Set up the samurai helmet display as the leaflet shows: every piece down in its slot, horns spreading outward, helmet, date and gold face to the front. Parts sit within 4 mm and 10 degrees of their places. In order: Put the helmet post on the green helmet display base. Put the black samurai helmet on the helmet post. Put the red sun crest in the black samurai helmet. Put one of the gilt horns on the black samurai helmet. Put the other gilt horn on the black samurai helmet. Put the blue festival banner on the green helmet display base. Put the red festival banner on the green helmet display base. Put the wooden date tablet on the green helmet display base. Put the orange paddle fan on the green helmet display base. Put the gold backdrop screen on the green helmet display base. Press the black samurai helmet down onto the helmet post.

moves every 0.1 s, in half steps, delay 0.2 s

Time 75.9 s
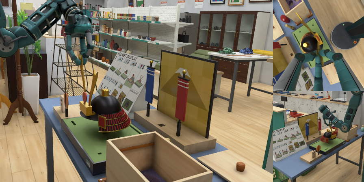C515 R453540478515593468417530546000t500494651i509505652m494503651e390527466

R500510500
R500506500502500500500
R500504500
hold
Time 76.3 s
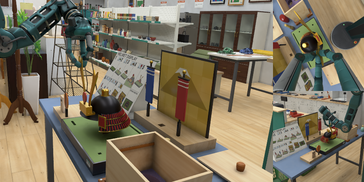C515 R453543478515593468417530547000t500494651i509505652m494503651e389527465

hold
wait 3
R502506500498500502500
R504514501
R504518502500500502500
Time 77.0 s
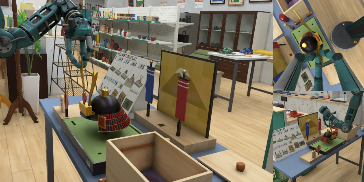C515 R453543478515594468417529547000t500494651i509505652m494503651e389527465

R504518502500500502500
R502514500
R500508500
hold
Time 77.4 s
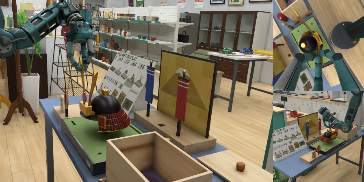C515 R454546479514594467416528547000t500494651i509505652m494503651e389527465

hold
R500500500
hold
hold
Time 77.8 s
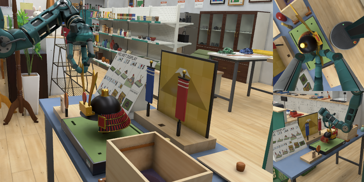C515 R454547479514594467416528546000t500494651i509505652m494503651e389527464

Rt500520487i472484478m524486480
Rt500507494i486492489m511494491
Rt500494500i501500498m496502499
Rt500490501i505503500m491505501
Rt500490502i506503501m491505502
Ri505503501m491505503
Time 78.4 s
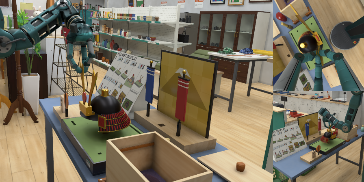C515 R454547479514594467416528546001t500492651i510506652m494504651e389527464

Ri502501500m497502501
Rt500499500
Rt500501500m501499500
Rt500501500
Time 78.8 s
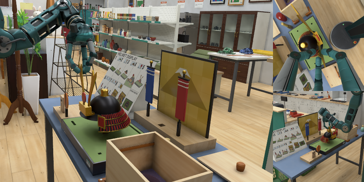C515 R454547479514594467416528546019t500482653i515509652m484509653e389527464

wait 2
R500488500t500496500i502501500m497502500
R500472500t500495500i503502500m496502500
R500456500t500496500
R500448500
R500454500
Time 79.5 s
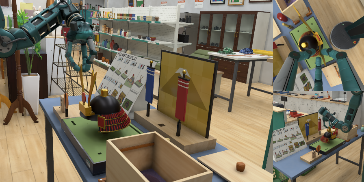C515 R454545479514594467416528546022t500480653i516509652m483510653e390527465

R500466500
R500482500
hold
hold
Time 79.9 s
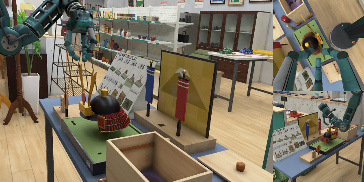C515 R454536479514594467416528546026t500479653i518510652m482511653e393525468

hold
B504500499
B516500496
B532500491
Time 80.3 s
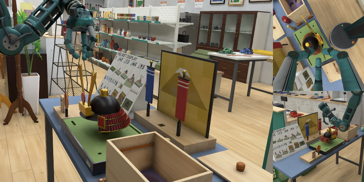C515 R454535479514594467416528546026t500479653i518510652m482511653e394525469

B547499487
B554499485
B555499487
B547500489
